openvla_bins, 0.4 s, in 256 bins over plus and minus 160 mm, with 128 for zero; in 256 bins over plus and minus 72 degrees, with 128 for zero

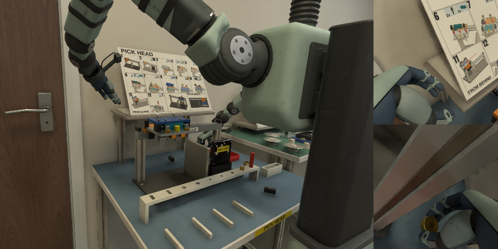R 88 138 1092, -5 98 17, -96 0 -29, 21, tips 12 22 104, 20 55 105, 5 57 105, -9 34 50. L -251 -86 768, 47 77 43, 47 20 -86, 30, tips 12 -18 104, 20 -61 105, 6 -61 105, -9 -34 55. Base. Camera 401, 5 -98 -21

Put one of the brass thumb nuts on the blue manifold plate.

167 95 137 129 139 132 20 128 128 128 128 128 128 128 127 128 128 129 126 128 128 128 128 128 128 97 128 128 128 128 128 128 128 128 128 128 128 128 128 128 128
